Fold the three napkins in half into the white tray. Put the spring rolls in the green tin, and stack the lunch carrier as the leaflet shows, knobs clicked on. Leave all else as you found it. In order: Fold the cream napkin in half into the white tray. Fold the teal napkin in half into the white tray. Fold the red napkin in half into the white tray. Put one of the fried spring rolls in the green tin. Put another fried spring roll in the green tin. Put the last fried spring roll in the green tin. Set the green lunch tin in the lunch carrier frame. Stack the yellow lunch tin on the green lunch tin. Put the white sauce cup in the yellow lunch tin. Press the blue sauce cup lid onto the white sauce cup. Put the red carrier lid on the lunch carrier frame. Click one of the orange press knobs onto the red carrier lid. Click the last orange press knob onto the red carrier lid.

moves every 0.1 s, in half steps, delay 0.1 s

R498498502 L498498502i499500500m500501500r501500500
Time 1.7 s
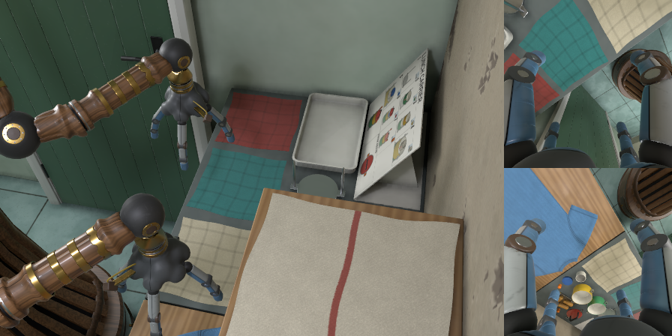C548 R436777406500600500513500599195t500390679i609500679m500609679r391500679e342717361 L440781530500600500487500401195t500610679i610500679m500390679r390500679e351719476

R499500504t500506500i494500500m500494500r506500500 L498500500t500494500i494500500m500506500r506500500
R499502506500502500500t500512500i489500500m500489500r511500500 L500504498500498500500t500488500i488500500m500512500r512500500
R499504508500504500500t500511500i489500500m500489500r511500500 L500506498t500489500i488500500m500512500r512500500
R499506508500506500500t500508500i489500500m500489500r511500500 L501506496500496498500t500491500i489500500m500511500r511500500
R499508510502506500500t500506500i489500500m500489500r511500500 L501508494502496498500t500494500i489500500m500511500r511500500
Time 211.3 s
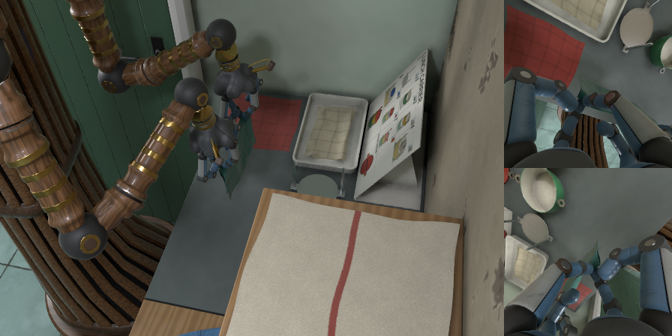C548 R464791510519598506415514551000t500500672i534500632m500517680r466500632e385763435 L478791558516598493581483444000t500499671i534500632m501482681r466500632e379772589

hold
hold
hold
hold
hold
R499498510500500498500 L501498508500500498500
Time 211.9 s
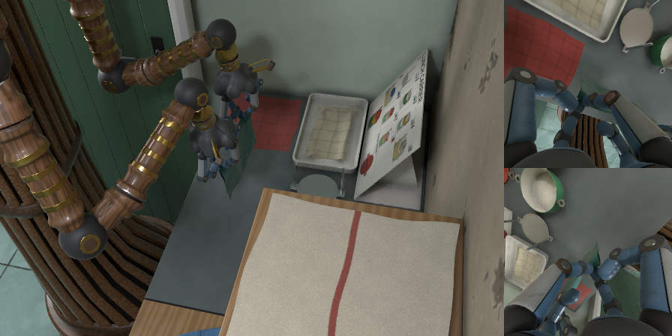C548 R464791510519598506415514551000t500500672i534500632m500517680r466500632e385763435 L478791558516598493581483444000t500499671i534500632m501482681r466500632e379772589

R503496520 L502496518501500496500
R506496527499500496500 L505494526503502496500
R508494531499500494500 L508494531503502496500
R511494535499502494500e520502528 L511494535505500493500
R513494539499502494500e524500531 L513494539505500491500
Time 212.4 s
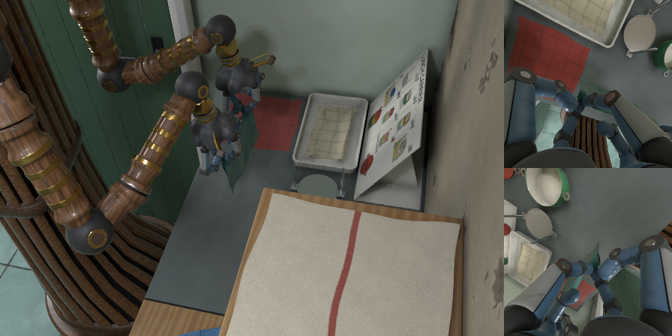C548 R466790516522597505415517551000t500500672i534500632m500517680r466500632e389763439 L480790565520598495580481443000t500499671i534500632m501482681r466500632e378772590

R518492542499500492500e532496528 L518494542505500491500
R522492545499500492500e538492525 L520494544507500493500
R524492547499500494500 L524492545507500493500
R526494547499502494500 L526492547507502493500
R531494548501502494500 L529494549509502493500
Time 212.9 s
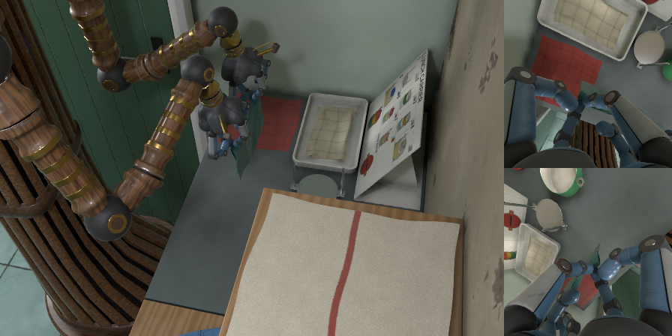C548 R472788529527596503417521551000t500500672i534500632m500517680r466500632e398762446 L486788577526596500578479441000t500499671i534500632m501482681r466500632e378772591

R533494550501500494500 L531496548509500493500
R537494550501500496500 L537496548509502495500
R545496551502502498500 L545496549509502495500
R555496549502502498500 L553496549511502494500
R559496549501502496500 L559496547512502496500
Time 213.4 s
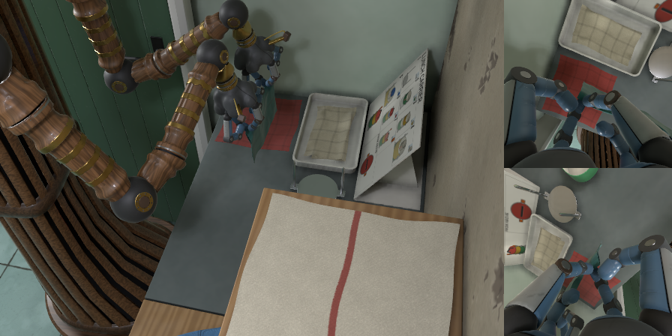C548 R484787543529596502418524552000t500500672i534500632m500517680r466500632e414755454 L498787591531595507576480438000t500499671i534500632m501482681r466500632e384772588

R562496542503502496500 L562496540512502496500e556490466
R565496536504502497500 L565496534510502497500
R568496523 L565496522508502497500
R566498513 L565496516
R567498503 L565496505
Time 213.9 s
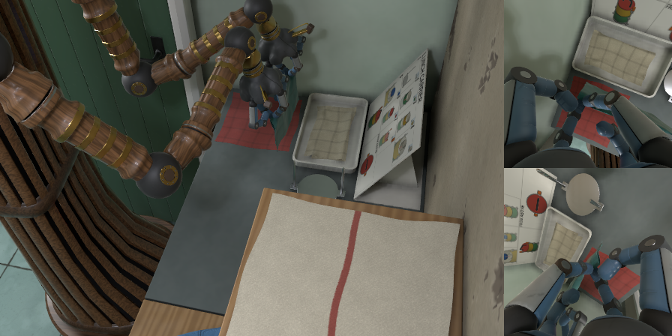C548 R502787553530595502419524554000t500500672i534500632m500517680r466500632e429745464 L516787601532594514574484435000t500499671i534500632m501482681r466500632e399769580

R570498499502500500500 L568496499502500500500
R574498494502500502500 L572498495504500501500
R575500490503500504500 L575500490502500502500
R575502486 L573500488502500502500
R573502484502500502500 L571500487502500502500
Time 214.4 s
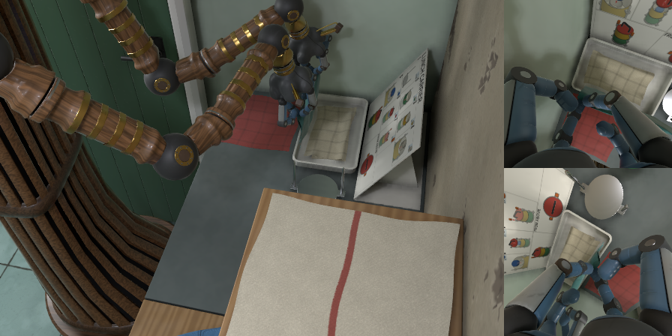C548 R522788554527596503419521554000t500500672i534500632m500517680r466500632e439736469 L536788601530594515574487435000t500499671i534500632m501482681r466500632e418762572

R568502483502500502500 L567500485502500502500
R564500479502500502500 L564500481502500502500
R562502478502500502500 L562500480
R562504478502502502500 L560502482500500502500
R556506480502500502500 L554504483500500502500
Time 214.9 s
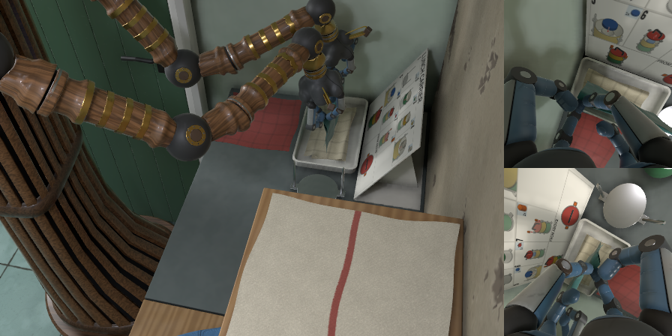C548 R541789550524597504418518555000t500500672i534500632m500517680r466500632e447725474 L555789598527595516575490435000t500499671i534500632m501482681r466500632e435751568

R550508481 L548506484
R538508485502500500500 L536508485502500500500
R528510486 L529510488
R521516489 L519516491
R513522492 L513520492
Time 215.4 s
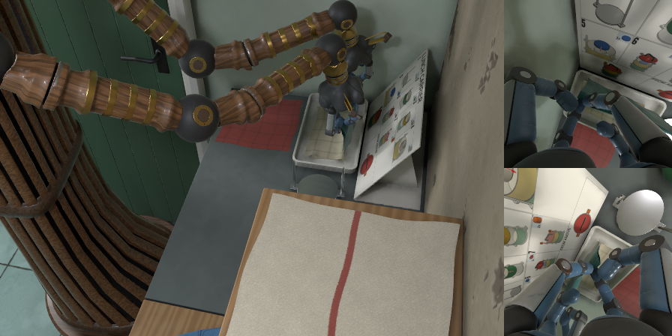C548 R553792547522597505418516555000t500500672i534500632m500517680r466500632e452717480 L567793595525595517575492435000t500499671i534500632m501483681r466500632e446742567

R509522493 L509520493
R505518493 L505518495
R501510494 L499510496
R497500496
hold
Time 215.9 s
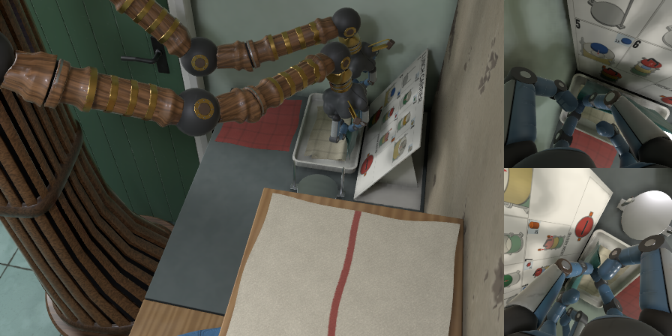C548 R556798546523597505418516555000t500500672i534500632m500517680r466500632e453716484 L569798594525595517575492435000t500499672i534500632m501483681r466500632e447741568

L498498498
hold
hold
hold
R496496497 L496494499
R495496495 L496494497
